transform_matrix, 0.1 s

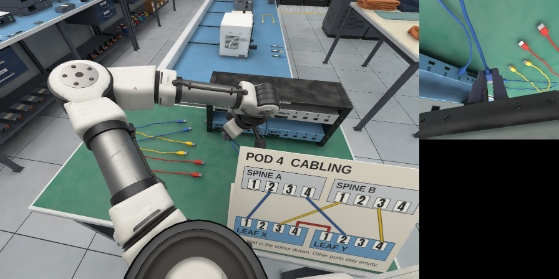R 642 -150 119, 35 23 -91, -55 84 0, 13. Base. Head -10 50. Camera 246 -14 590, 63 -11 -77, -18 -98 0
matrix: -0.759 -0.548 0.353 0.642 -0.496 0.836 0.233 -0.150 -0.423 0.002 -0.906 0.119; gripper: 0.013
base: 0.000 0.000 0.000
head: -0.177 0.872

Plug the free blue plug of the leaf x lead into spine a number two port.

matrix: -0.866 -0.291 0.407 0.647 -0.264 0.957 0.123 -0.166 -0.425 -0.001 -0.905 0.160; gripper: 0.000
